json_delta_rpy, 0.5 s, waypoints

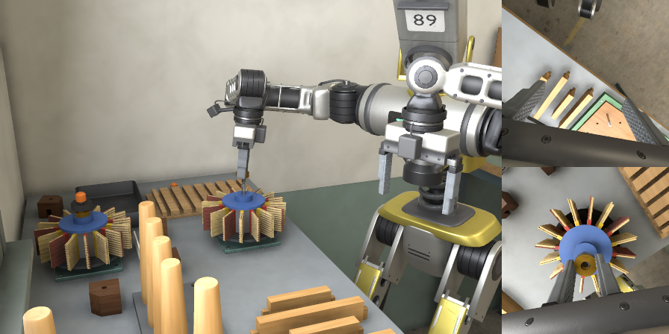R 354 -289 174, 7 -7 -100, -76 -65 -1, 29. L 369 164 247, 0 0 -100, 0 100 0, 110. Base. Camera 1144 577 585, -65 -69 -32, -73 69 0

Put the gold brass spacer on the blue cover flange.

{"right": {"position": {"x": -2.6, "y": 2.8, "z": -3.0}, "rotation": {"roll": -0.1, "pitch": 0.5, "yaw": 0.0}, "grip": 0.17}, "left": {"position": {"x": -0.1, "y": -0.4, "z": 0.2}}, "base": {"forward": -0.1, "left": 0.0, "turn_left": 0.0}}
